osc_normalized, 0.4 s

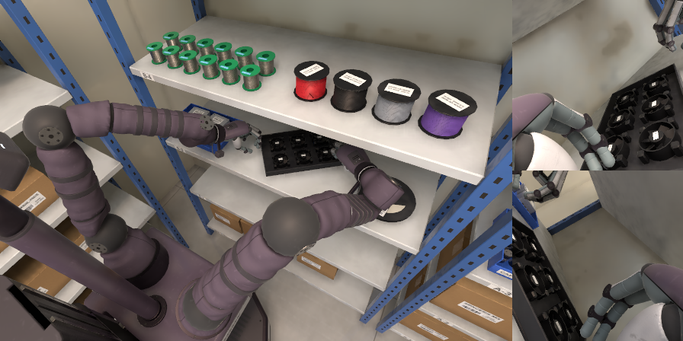R 664 -307 996, 60 29 -75, 31 77 55, 16, tips 15 26 140, 24 57 141, 6 57 140, -9 32 70, -22 32 63. L 575 -3 994, 33 -21 -92, -83 41 -39, 16, tips 15 -27 140, 24 -58 141, 6 -57 140, -9 -32 70, -22 -32 63. Camera 13 -450 1726, 50 40 -77, 52 -85 -10

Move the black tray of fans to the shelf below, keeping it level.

[0.126, 0.001, -0.047, -0.229, -0.056, 0.380, 0.71, 0.000, 0.000, 0.000, 0.000, 0.000, 0.000, 0.000, 0.000, 0.000, 0.000, 0.000, 0.000, 0.000, 0.000, 0.000, 0.069, -0.057, -0.042, 0.255, -0.059, -0.059, 0.72, 0.000, 0.000, 0.000, 0.000, 0.000, 0.000, 0.000, 0.000, 0.000, 0.000, 0.000, 0.000, 0.000, 0.000, 0.000]
